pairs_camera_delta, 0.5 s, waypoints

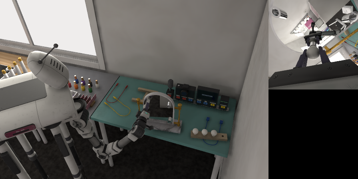R 81 114 1660, 25 -65 72, -42 59 69, 37. Base. Camera 1415, -8 -75 -66

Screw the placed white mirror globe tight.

position x=+4 y=+0 z=+0 rotation rx=+17.5 ry=-43.7 rz=+48.3 grip=+10 | base forward=+0 left=+0 turn_left=+0.0
